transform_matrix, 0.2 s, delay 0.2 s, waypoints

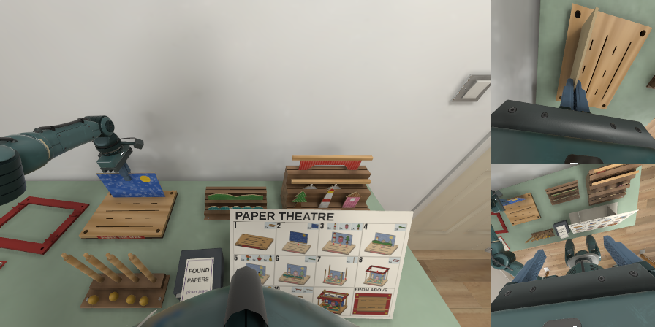R 416 -5 662, 0 0 -100, 0 -100 0, 110. L 596 431 141, 0 0 -100, -100 -1 0, 2. Base. Head 0 41. Camera 113 0 630, 75 0 -66, 0 -100 0
right matrix: 1.000 -0.001 0.001 0.416 -0.001 -1.000 0.001 -0.005 0.001 -0.001 -1.000 0.662; gripper: 0.110
left matrix: 0.013 -1.000 0.001 0.596 -1.000 -0.013 -0.001 0.431 0.001 -0.001 -1.000 0.141; gripper: 0.002
base: 0.000 0.000 0.000
head: 0.001 0.722

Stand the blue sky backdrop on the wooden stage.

right matrix: 1.000 -0.001 0.000 0.417 -0.001 -1.000 0.001 -0.005 0.000 -0.001 -1.000 0.661
left matrix: 0.013 -1.000 -0.002 0.595 -1.000 -0.013 0.000 0.431 0.000 0.002 -1.000 0.140; gripper: 0.016
